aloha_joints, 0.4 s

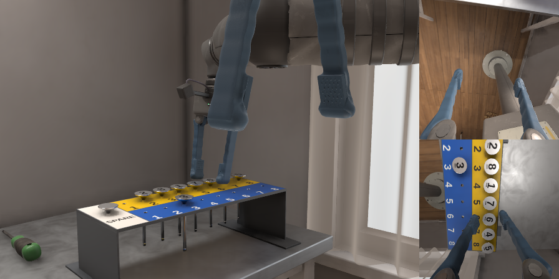R joints 90 -12 92 78 58 117 2, 584 -448 135, 7 17 -98, 95 -31 1, 50. L joints 113 26 -85 122 -100 112 -148, 338 43 308, 0 0 -100, -48 -88 0, 124. Camera 270 425 336, 34 -93 -14, -94 -34 0
[1.981, 0.462, -1.482, 2.137, -1.749, 1.947, -2.579, 1.00, 1.566, -0.201, 1.609, 1.364, 1.016, 2.046, 0.042, 0.40]

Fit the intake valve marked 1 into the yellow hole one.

[1.980, 0.463, -1.482, 2.137, -1.749, 1.947, -2.579, 1.00, 1.599, -0.248, 1.587, 1.347, 0.977, 2.085, 0.089, 0.40]
